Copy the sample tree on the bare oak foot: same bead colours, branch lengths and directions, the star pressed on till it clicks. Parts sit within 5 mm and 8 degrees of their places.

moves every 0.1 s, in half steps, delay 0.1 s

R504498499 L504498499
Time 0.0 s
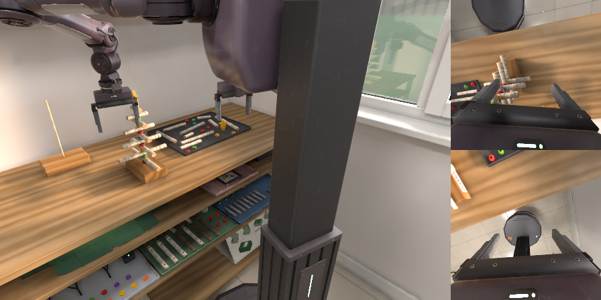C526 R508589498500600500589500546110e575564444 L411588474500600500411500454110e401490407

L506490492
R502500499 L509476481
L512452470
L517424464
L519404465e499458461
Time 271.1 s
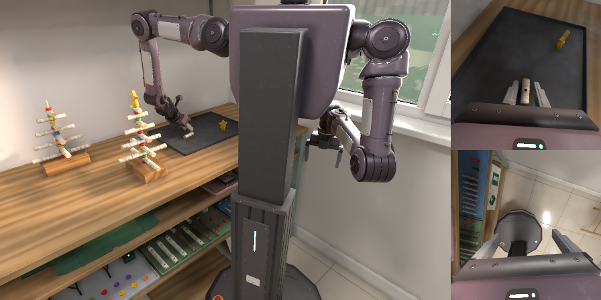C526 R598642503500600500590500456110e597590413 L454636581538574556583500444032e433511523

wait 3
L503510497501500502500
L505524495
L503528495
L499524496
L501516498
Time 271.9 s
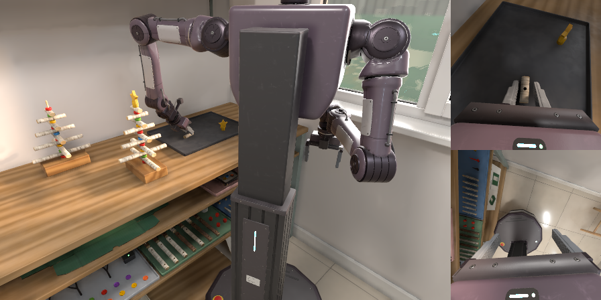C526 R598642503500600500590500456110e597590413 L454641580537574556583500444032e432517522

L501508498
L501502498
hold
hold
L501498498500500500469
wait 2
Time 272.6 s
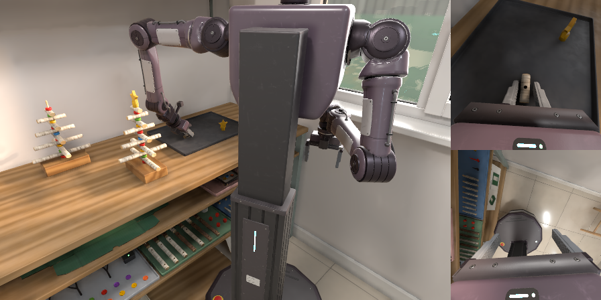C526 R598642503500600500590500456110e597590413 L454643580537574556583500444032e431519521

hold
hold
hold
L499484498
L499462498
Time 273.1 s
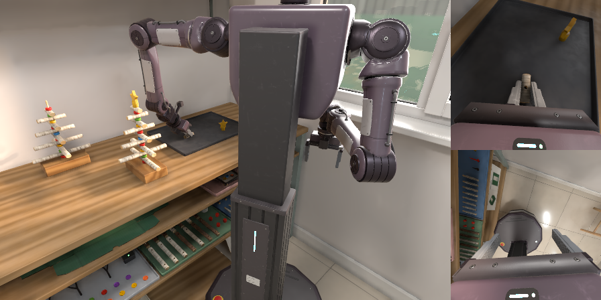C526 R598642503500600500590500456110e597590413 L454642580537574556583500444019e432517522

L496444495500494500500
L490432493500486500500
L482430488500476500500
L477440486500468500500
L475448484500462500500
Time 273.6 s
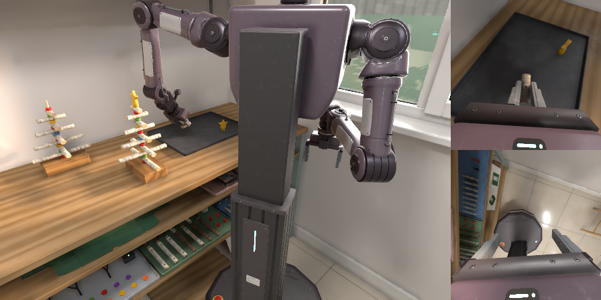C526 R598643503500600500590500456110e597590413 L450626578527575561591500459019e437500526

L470452484502462499500
L468452482502462499500
L467454480500462500500
L464456477500462500500
L462458476500462500500
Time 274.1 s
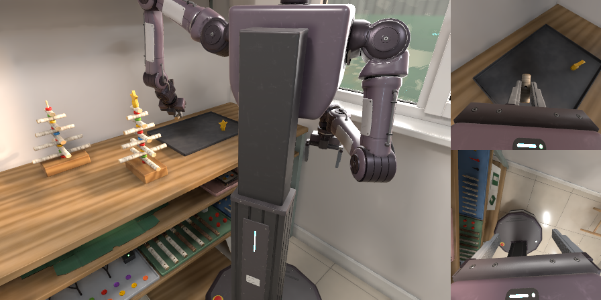C526 R598642503500600500590500456110e597590413 L441613574503575567600500495019e442486525

L460460476501462502500
L457460475501462502500
L457460475500462500500
L457462473500462500500
L457462473500462500500
